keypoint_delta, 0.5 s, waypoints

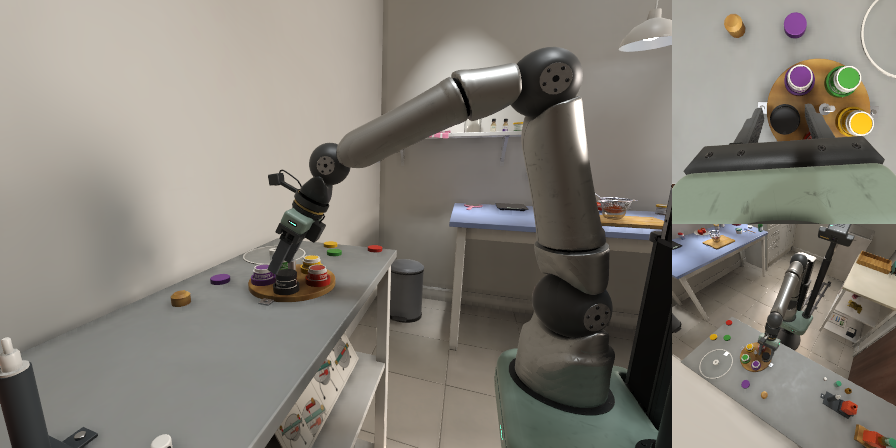R -113 215 638, -46 88 12, 26 0 97, 59. Base. Camera 288, 0 21 98, 100 1 0

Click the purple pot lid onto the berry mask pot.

R371516563490494501487493502
